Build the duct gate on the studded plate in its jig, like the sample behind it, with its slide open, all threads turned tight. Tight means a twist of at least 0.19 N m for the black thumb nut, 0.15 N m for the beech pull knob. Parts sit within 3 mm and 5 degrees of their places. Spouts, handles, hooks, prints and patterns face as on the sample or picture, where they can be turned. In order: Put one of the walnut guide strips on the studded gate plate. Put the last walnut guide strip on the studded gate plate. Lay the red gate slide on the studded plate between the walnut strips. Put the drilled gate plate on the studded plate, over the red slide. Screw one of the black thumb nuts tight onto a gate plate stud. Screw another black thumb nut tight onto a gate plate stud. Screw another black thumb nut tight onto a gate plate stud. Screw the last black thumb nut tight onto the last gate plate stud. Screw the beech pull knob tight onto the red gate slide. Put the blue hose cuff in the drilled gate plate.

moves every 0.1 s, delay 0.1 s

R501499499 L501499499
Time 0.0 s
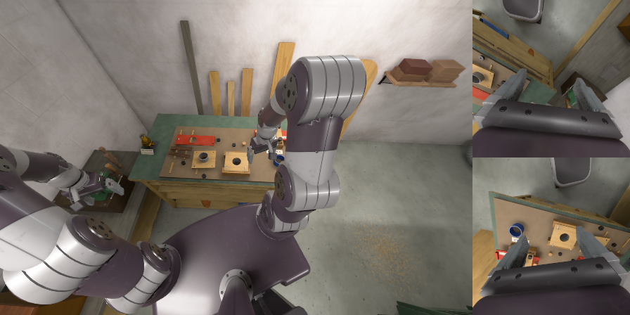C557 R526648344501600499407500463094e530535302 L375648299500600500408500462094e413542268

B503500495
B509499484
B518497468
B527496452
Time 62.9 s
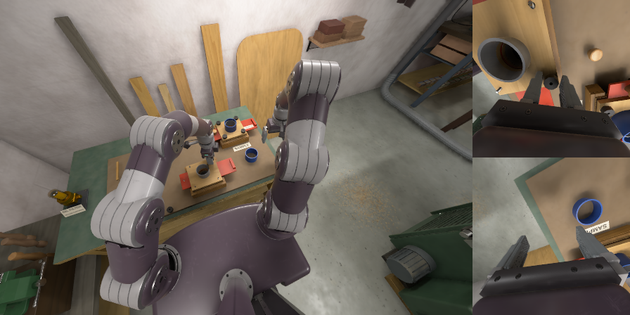C557 R546656375500600500401500485094e538549327 L466671356500600500490500600036e456567305

L499499499500440500500
L499499499500441500500
L499499498500441500500
L500499498500440500500
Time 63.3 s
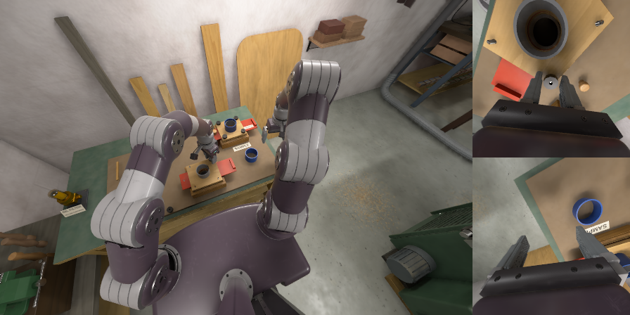C557 R546656375500600500401500485094e538549327 L466671356500600500418500558036e456567305

L500499499500441500500
L500499499500441500500
L499499499500440500500
L499499499500440500500
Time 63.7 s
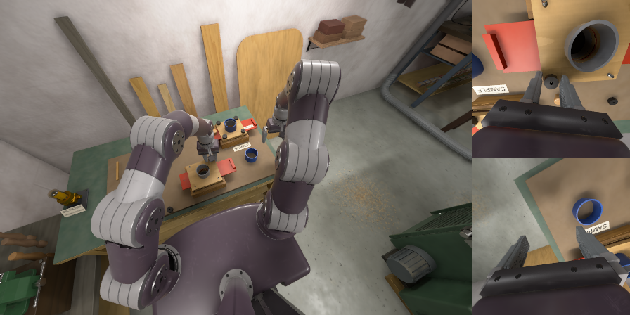C557 R546656375500600500401500485094e538549327 L466670356499600500403499476036e457567305

L499499499501440500500
L500499498501440500500
L500500498500441500500
L500499499500441499500
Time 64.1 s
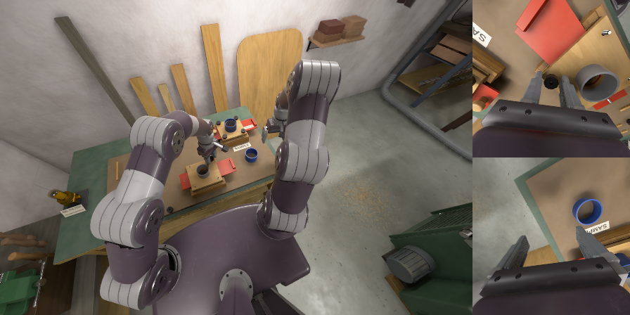C557 R546656375500600500401500485094e538549327 L466670356499600500455500411036e457567305

L499499499501440500500
L499499499501441500500
L500499499500441500500
L500499499500442500500
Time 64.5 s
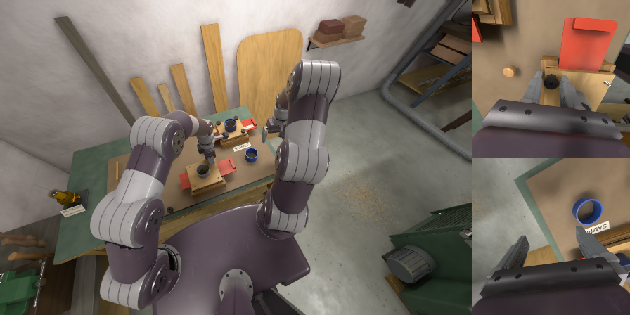C557 R546656375500600500401500485094e538549327 L466671356500600500538500407036e457567304

L499499498500447500500
L499499498500457500500
L499499499501474500500
hold
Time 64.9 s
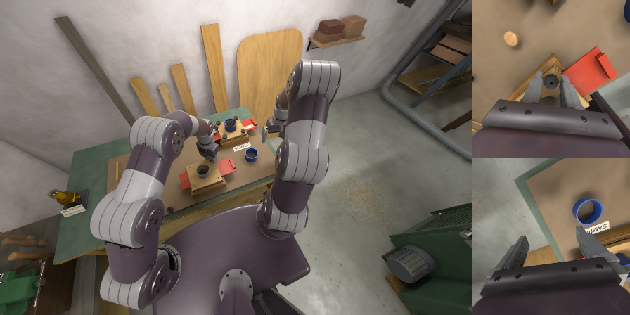C557 R546656375500600500401500485094e538549327 L466670356500600500589500453036e456567305

L500499499500499500500
hold
hold
L499500498500517500464
